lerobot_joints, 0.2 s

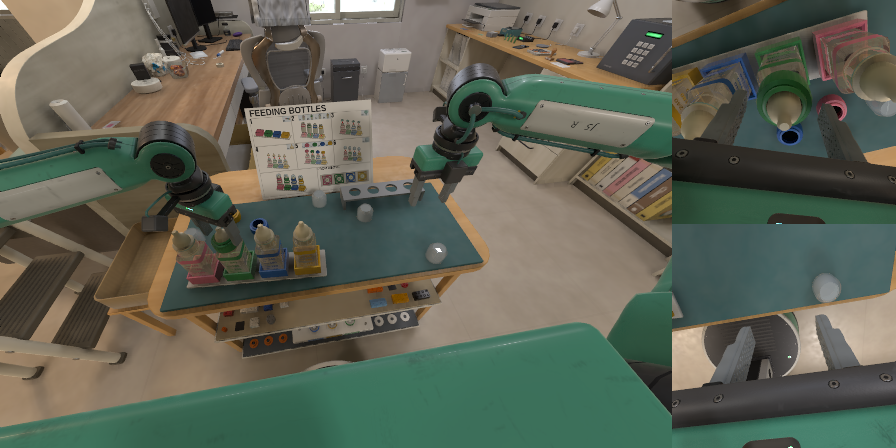R joints 111 61 -98 124 -77 92 -118, 459 -271 939, 1 0 -100, 1 -100 0, 61. L joints 94 50 -88 123 94 -93 -136, 473 194 882, 1 0 -100, 49 87 1, 71. Torso joints 494. Base. Camera 131 -12 1281, 64 -10 -76, -15 -99 0
{"right_j1.pos": 111.0, "right_j2.pos": 61.2, "right_j3.pos": -98.4, "right_j4.pos": 124.4, "right_j5.pos": -76.7, "right_j6.pos": 92.3, "right_j7.pos": -117.7, "right_grip.pos": 55, "left_j1.pos": 93.7, "left_j2.pos": 49.7, "left_j3.pos": -87.9, "left_j4.pos": 123.0, "left_j5.pos": 94.0, "left_j6.pos": -92.8, "left_j7.pos": -135.7, "left_grip.pos": 64, "t1.pos": 494.1, "forward.pos": 0.0, "left.pos": 0.0, "turn_left.pos": 0.0}

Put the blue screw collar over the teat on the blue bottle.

{"right_j1.pos": 111.0, "right_j2.pos": 61.2, "right_j3.pos": -98.4, "right_j4.pos": 124.4, "right_j5.pos": -76.7, "right_j6.pos": 92.3, "right_j7.pos": -117.7, "right_grip.pos": 55, "left_j1.pos": 96.9, "left_j2.pos": 49.4, "left_j3.pos": -86.0, "left_j4.pos": 122.1, "left_j5.pos": 98.2, "left_j6.pos": -95.4, "left_j7.pos": -135.4, "left_grip.pos": 64, "t1.pos": 494.4, "forward.pos": 0.0, "left.pos": 0.0, "turn_left.pos": 0.0}
